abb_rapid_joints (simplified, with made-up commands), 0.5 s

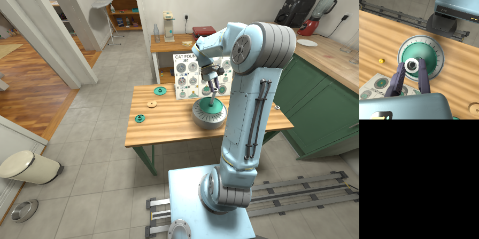R joints 13 27 19 92 -61 117 -58, 484 -57 1093, -49 -29 -82, -50 87 0, 28. Torso joints 512. Base. Camera 14 175 1491, 60 -7 -80, -12 -99 0
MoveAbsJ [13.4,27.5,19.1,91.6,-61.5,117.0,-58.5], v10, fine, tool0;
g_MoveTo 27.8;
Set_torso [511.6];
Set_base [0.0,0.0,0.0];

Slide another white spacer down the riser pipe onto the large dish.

MoveAbsJ [13.4,28.7,18.9,91.3,-61.5,116.4,-58.3], v20, fine, tool0;
g_MoveTo 19.2;
